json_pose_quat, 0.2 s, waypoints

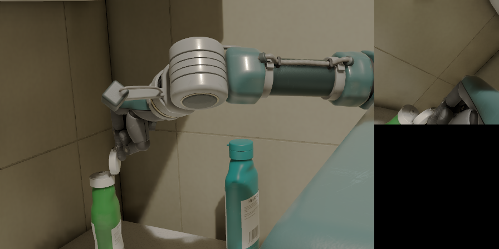R 514 -384 212, 38 -17 -91, 83 -38 42, 0, tips 21 44 80, 17 46 124, 6 44 74, -10 40 66, -22 38 60. Camera 79 194 419, 47 -85 -23, -88 -47 -5
{"arm": {"position": [0.514, -0.384, 0.212], "rotation": [0.178, 0.823, 0.526, 0.116], "gripper": 0.000, "thumb": [0.021, 0.044, 0.080], "index": [0.017, 0.046, 0.124], "middle": [0.006, 0.044, 0.074], "ring": [-0.010, 0.040, 0.066], "little": [-0.022, 0.038, 0.060]}}

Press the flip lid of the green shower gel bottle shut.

{"arm": {"position": [0.531, -0.375, 0.214], "rotation": [0.178, 0.823, 0.526, 0.117], "index": [0.017, 0.048, 0.125], "middle": [0.006, 0.044, 0.075]}}
